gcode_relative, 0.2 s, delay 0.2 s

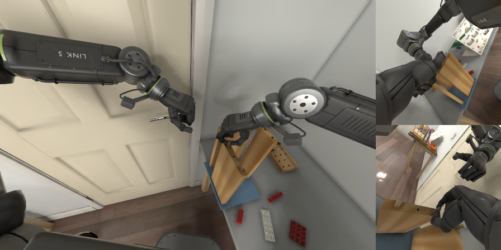R 380 -80 1065, -2 6 -100, 9 99 6, 0, tips 16 29 90, 16 45 91, 5 38 53, -8 36 48, -18 35 44. L 394 44 1107, -3 -20 -98, 16 97 -20, 0, tips 61 -72 58, 17 -35 53, 4 -34 53, -8 -31 49, -18 -31 46. Base. Camera 132 9 1399, 68 8 -73, 12 -99 0

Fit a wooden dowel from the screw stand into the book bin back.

G4 P0
